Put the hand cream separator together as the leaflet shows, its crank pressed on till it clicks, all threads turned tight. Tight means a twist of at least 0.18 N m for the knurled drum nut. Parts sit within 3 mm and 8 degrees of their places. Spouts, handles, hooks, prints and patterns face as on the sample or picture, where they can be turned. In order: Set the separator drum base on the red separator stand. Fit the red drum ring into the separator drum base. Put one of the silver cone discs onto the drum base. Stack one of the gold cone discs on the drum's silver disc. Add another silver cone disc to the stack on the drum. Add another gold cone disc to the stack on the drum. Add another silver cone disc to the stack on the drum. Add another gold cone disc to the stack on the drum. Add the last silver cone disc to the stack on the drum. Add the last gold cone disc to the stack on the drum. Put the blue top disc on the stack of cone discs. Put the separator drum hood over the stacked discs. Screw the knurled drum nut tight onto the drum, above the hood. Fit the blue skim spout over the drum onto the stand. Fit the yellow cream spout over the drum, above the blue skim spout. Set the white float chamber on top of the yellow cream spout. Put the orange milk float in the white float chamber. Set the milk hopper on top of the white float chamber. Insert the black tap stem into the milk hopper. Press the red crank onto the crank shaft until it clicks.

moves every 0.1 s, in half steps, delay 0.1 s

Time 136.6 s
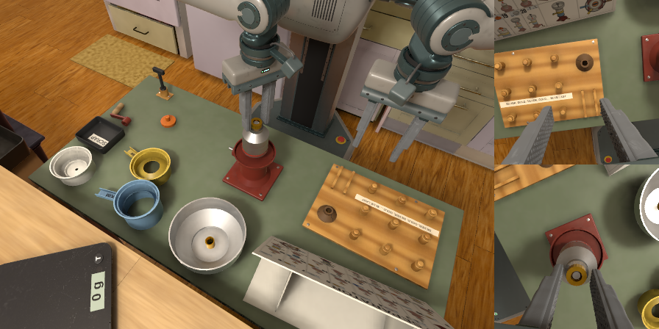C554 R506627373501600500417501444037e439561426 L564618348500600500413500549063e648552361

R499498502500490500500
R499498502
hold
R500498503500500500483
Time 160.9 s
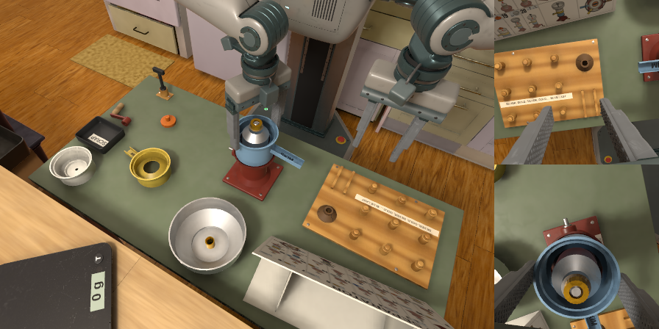C554 R506637373500600499582501558105e441554426 L564618348500600500413500549063e648552361

R499500502
hold
hold
R499500502500500500513
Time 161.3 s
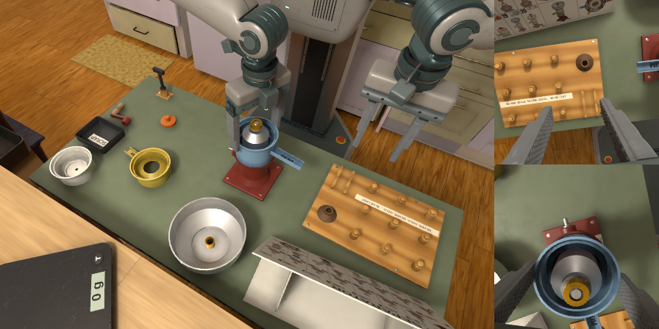C554 R506639373500600499582500558105e441555426 L564618348500600500413500549063e648552361

hold
hold
R500498503
R500494503
R500476503
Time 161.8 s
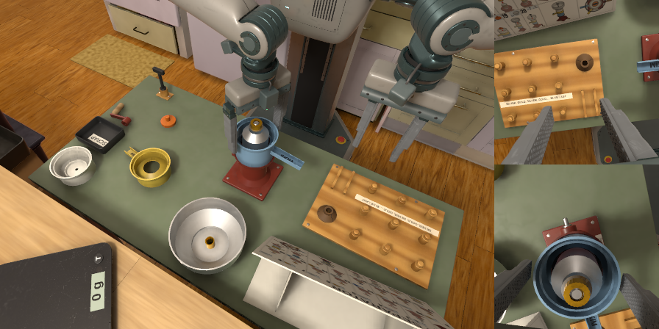C554 R506639373500600500582500558118e441555426 L564618348500600500413500549063e648552361

R498452503
R490420503
R479398502
R449402504
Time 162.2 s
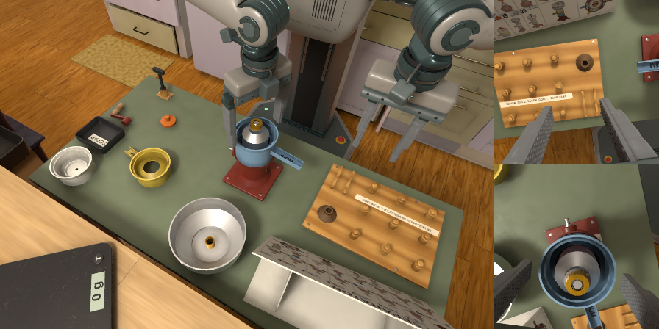C554 R505631373500600499582500558118e441552427 L564618348500600500413500549063e648552361

R419426505
R392476504
R380522503500498500506e435524544
R380558503
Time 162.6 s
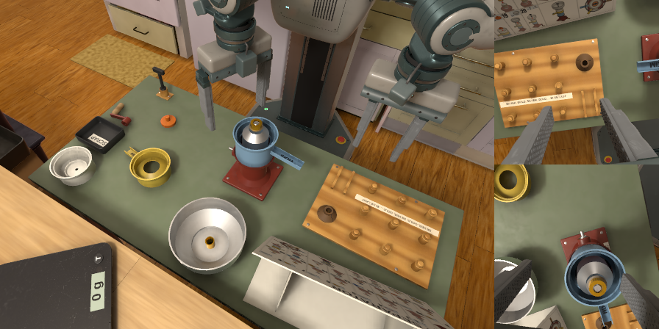C554 R492620373500600499582500558118e435546434 L564618348500600500413500549063e648552361

R386576502
R392586504
R395592504
R395594504
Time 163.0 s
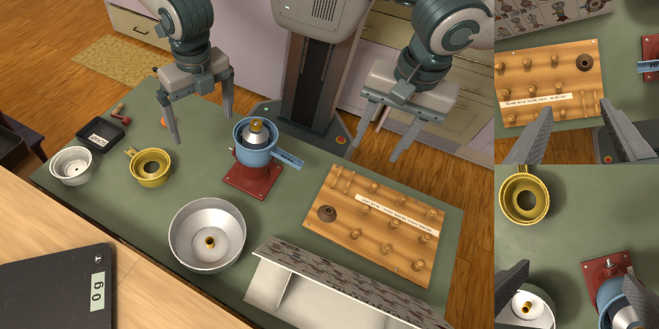C554 R476631373500600500581500559124e424554441 L564618348500600500413500549063e648552361

R396594502
R393592503
R393590503e466554529
R396582505
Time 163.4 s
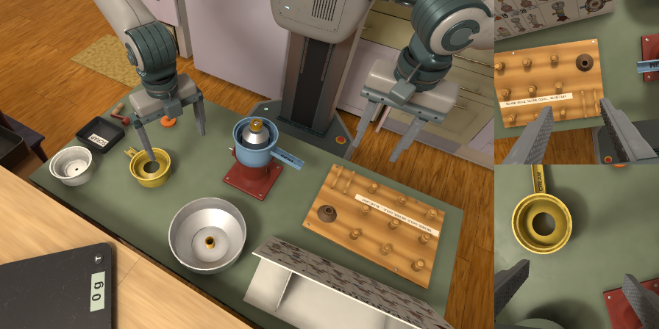C554 R456649373500600500581500559124e416564446 L564618348500600500413500549063e648552361

R400570503
R415550504
R432530501
R459514502
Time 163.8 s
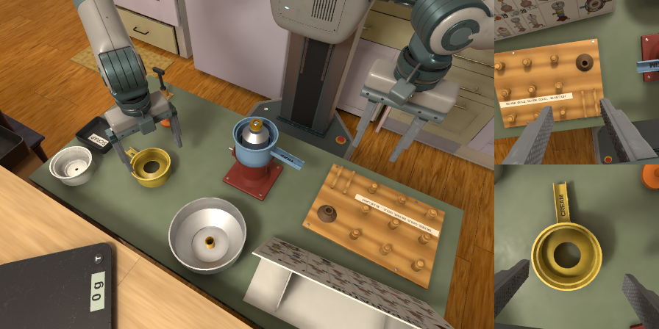C554 R440660373500600500581500559124e412572451 L564618348500600500413500549063e648552361

R479504502
hold
hold
hold
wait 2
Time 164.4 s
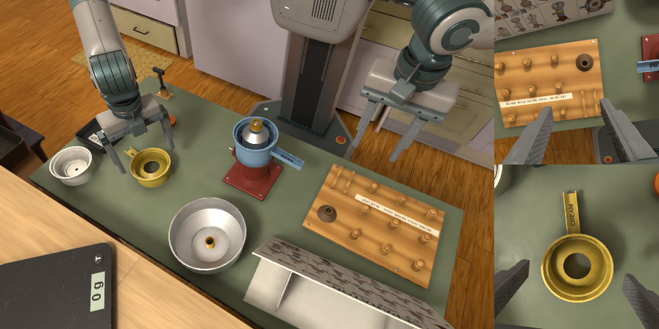C554 R436661373500600499581501559124e410574452 L564618348500600500413500549063e648552361

hold
R502496501
hold
R502498501
R502498501
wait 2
R500520503
R500540503
